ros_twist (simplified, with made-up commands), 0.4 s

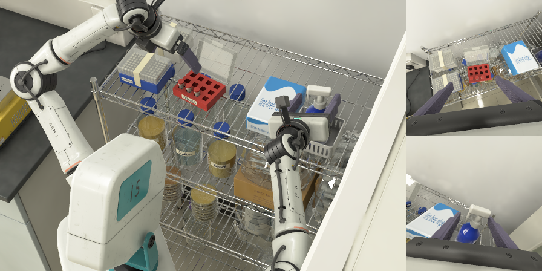R 594 266 137, 65 68 -32, 76 -60 27, 82. L 314 498 166, 36 24 -90, 57 -82 1, 127. Camera 29 -703 1310, 18 62 -76, 95 -32 -4

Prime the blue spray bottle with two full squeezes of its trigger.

right_twist: {linear: {x: -0.001, y: -0.001, z: -0.017}, angular: {x: -0.05, y: -0.05, z: 0.00}}
right_gripper: {position: 0.082}
left_twist: {linear: {x: 0.000, y: 0.000, z: 0.000}, angular: {x: 0.00, y: 0.00, z: 0.00}}
left_gripper: {position: 0.127}
